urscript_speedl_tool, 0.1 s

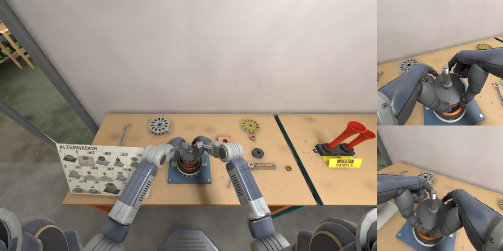R 25 641 371, -48 87 -4, -7 1 100, 55, tips 13 -1 125, 12 93 125, 6 45 62, -10 43 56, -22 42 51. L -12 642 370, 48 88 3, 6 0 -100, 56, tips 13 2 125, 13 -91 125, 6 -45 62, -10 -43 56, -22 -42 51. Base. Head 0 50. Camera 811, 0 77 64, 100 0 0

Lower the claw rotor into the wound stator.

speedl(in_tool([-0.013, 0.000, 0.018, 0.00, 0.00, 0.00]), a=5) # right
rq_move(149) # right
set_thumb([0.000, 0.000, 0.000]) # right
set_index([0.000, 0.000, 0.000]) # right
set_middle([0.000, 0.000, 0.000]) # right
set_ring([0.000, 0.000, 0.000]) # right
set_little([0.000, 0.000, 0.000]) # right
speedl(in_tool([-0.004, 0.002, 0.016, 0.00, 0.00, 0.00]), a=5) # left
rq_move(148) # left
set_thumb([0.000, 0.000, 0.000]) # left
set_index([0.000, 0.000, 0.000]) # left
set_middle([0.000, 0.000, 0.000]) # left
set_ring([0.000, 0.000, 0.000]) # left
set_little([0.000, 0.000, 0.000]) # left
set_base([0.000, 0.000, 0.00])
set_head([0.00, 0.00])
